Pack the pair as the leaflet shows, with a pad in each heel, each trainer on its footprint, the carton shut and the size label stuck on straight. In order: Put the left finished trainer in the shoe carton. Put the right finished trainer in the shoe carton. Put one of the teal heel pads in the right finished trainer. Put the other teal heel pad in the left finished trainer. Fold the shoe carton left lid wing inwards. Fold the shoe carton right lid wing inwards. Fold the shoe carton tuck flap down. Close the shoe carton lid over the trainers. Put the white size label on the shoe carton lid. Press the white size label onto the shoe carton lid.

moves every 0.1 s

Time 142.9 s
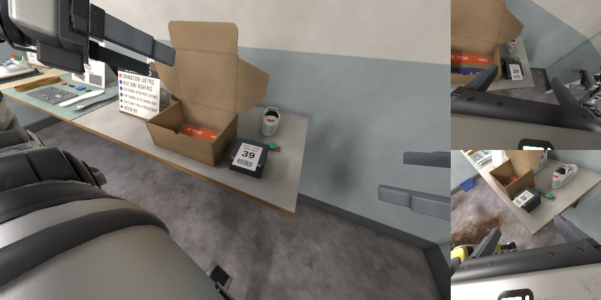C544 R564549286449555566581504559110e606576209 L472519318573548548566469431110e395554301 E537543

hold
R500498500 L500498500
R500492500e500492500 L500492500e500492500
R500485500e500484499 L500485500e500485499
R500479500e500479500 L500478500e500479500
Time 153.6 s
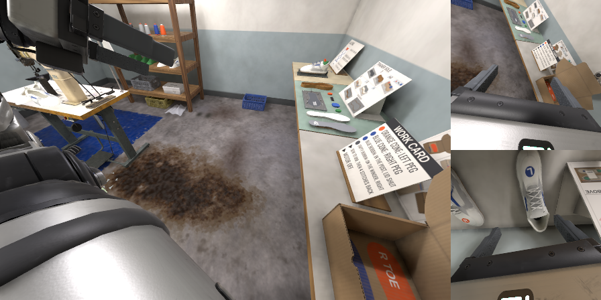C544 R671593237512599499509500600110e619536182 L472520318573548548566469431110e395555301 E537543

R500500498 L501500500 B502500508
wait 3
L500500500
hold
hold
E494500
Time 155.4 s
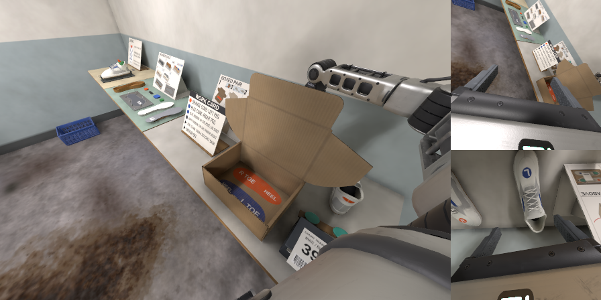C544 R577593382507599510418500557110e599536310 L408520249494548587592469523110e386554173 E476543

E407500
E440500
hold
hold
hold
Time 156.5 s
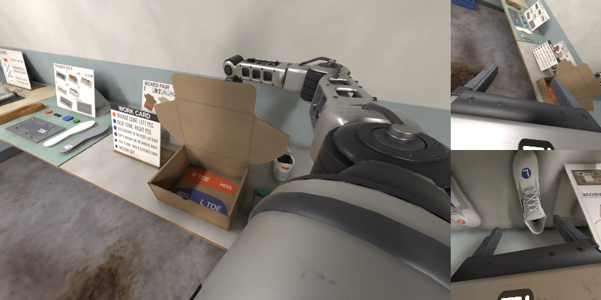C544 R507595400502599512402500518102e558536343 L409519210459548577575469559110e419554132 E452544

R491529499
R490535499500499500500
R491530499
R493520500500499500500
R497510500
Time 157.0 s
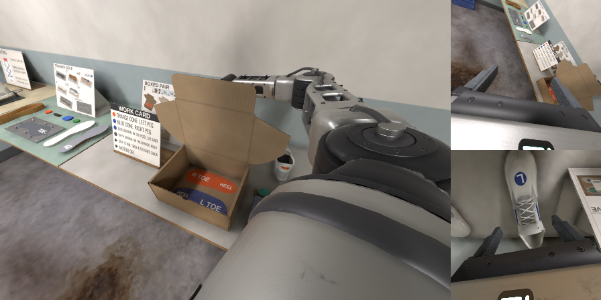C544 R503610400502599512401500516102e553541344 L409519210459548577575469559110e419554132 E452544

R499504500501499500497
R500500500501500500497
R500500500500500500500
hold
hold
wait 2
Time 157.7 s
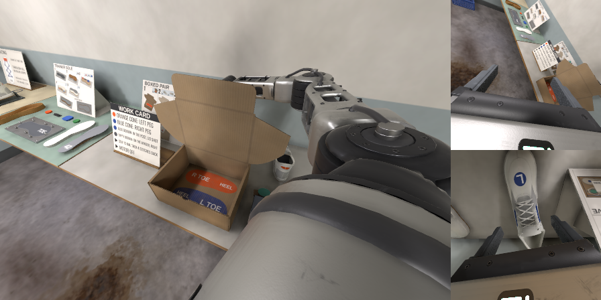C544 R503610400502599512401500516099e553541345 L409520210459548577575469559110e419554132 E452544

R500507501
R499516502
R499523502500501500500
R499526501
R500526500
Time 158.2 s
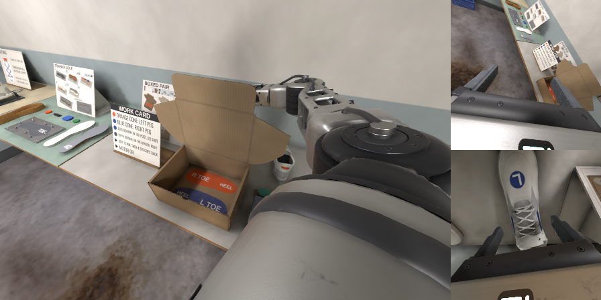C544 R502619401502599512401500517099e550545345 L409520210459548577575469559110e419554132 E452544

R500525500
R500522500
R500517500
R500509500e496500501
hold
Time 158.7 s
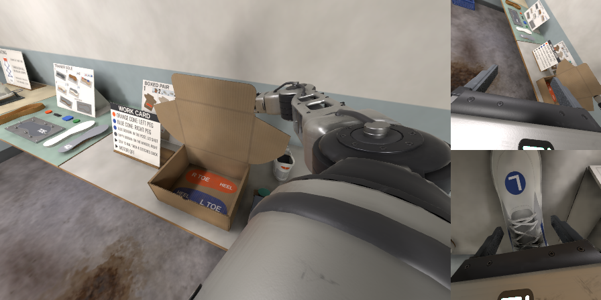C544 R502629401502599512401500517099e546548345 L409519210459548577575469559110e419554132 E452544

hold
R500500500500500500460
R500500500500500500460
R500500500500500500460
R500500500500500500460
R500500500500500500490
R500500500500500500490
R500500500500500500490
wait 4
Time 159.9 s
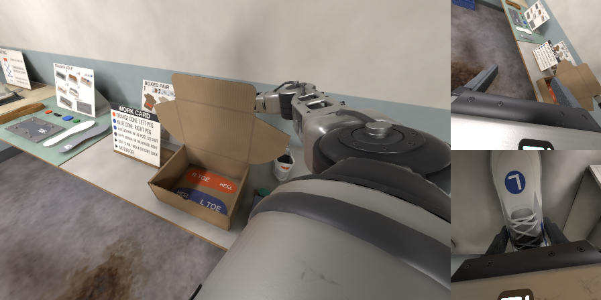C544 R502629401502599512401500517069e546548345 L409519210459548577575469559110e418554132 E452544

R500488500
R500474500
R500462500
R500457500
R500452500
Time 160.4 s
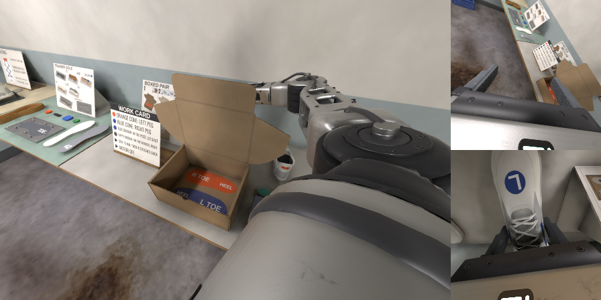C544 R502615401502599513401500517070e551543345 L408519210459548577575469559110e418554132 E452544

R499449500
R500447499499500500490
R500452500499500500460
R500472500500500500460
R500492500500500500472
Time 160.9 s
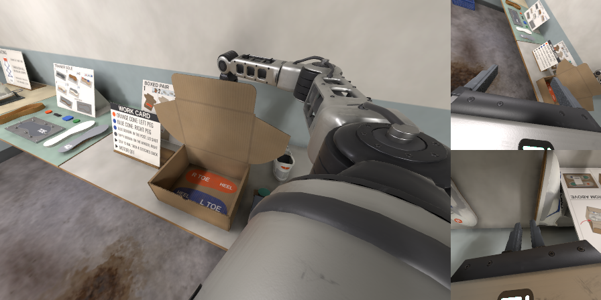C544 R502591401502599512401499517018e554536345 L409519210459548577575469559110e418554132 E452544

hold
R500500500
hold
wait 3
R496509502501502503500
R492519504502504507500
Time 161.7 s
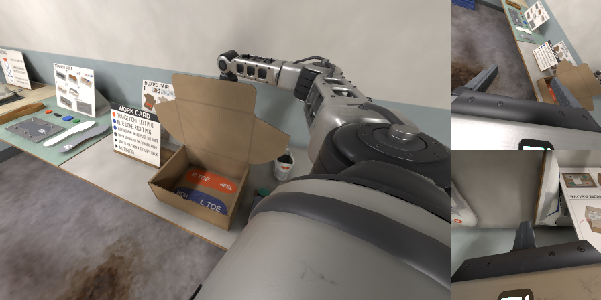C544 R502592401500599513402498518000e554536345 L409519210459548577575469559110e419554132 E452544

R490526506503506509500
R489529506503507510500
R487530506503507511500
R487530507504506512500
R487530507504506512500
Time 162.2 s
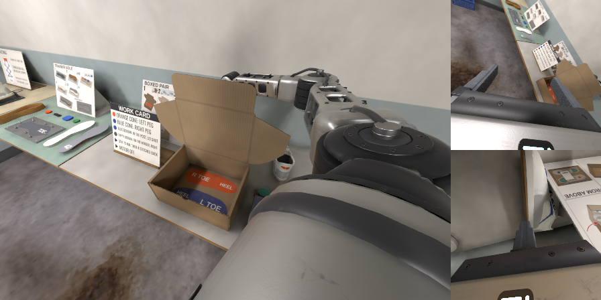C544 R495607404483597519407478529000e555542344 L409519210459548577575469559110e419554132 E452544

R488528507503507511500
R490524505503506509500
R493518504503504507500
R495510502501502504500
hold
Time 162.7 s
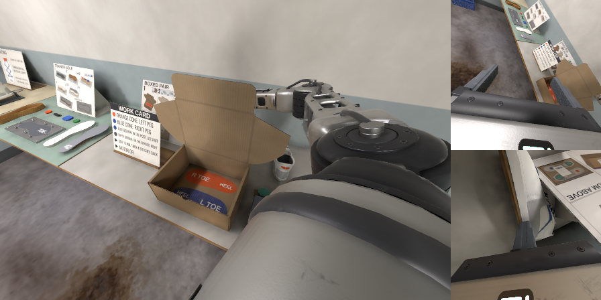C544 R491618407471592526414463536000e554547343 L409519210459548577575469559110e418554132 E452544

hold
R501500500
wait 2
R500501500
R499503501
R499503501
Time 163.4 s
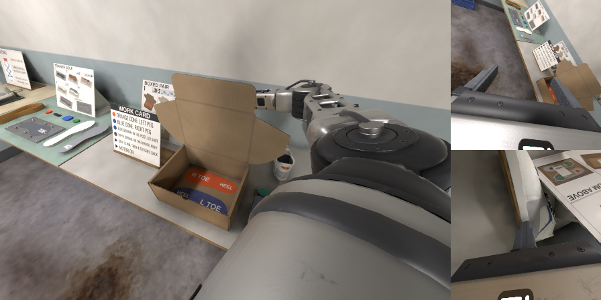C544 R490619407471592525414463536000e554547343 L409519210459548577575469559110e418554132 E452544

R499502500
hold
hold
R500502500
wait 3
R502502499
R504502498
R506502497
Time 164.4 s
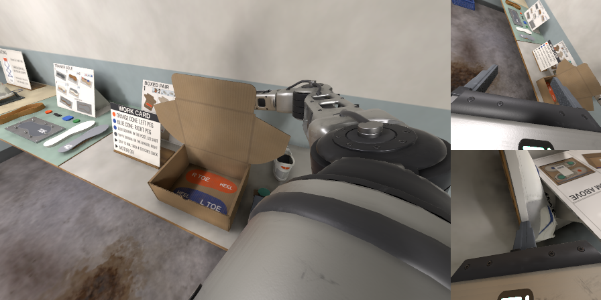C544 R491620407471592525414463536000e554547343 L409519210459548577575469559110e418554132 E452544

R507503497
R508504496
R509504496
R510504496
R509504496
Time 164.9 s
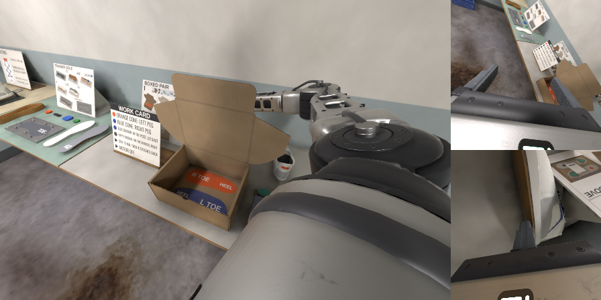C544 R496622405471592525414463536000e559547342 L409519210459548577575469559110e418554132 E452544

R509505496
R509506496
R509506496
R508506496
R506505497
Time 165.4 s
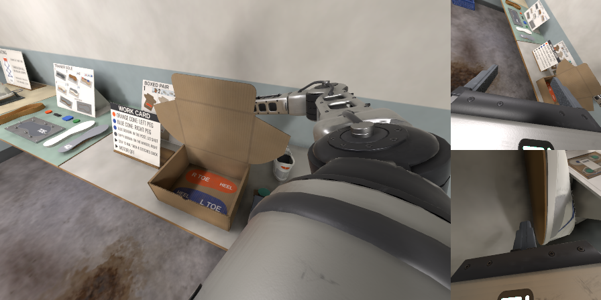C544 R501625402471592525414463536000e562546340 L409519210459548577575469559110e418554132 E452544

R505505498
R503503498
R501501499
hold
hold
R500500500
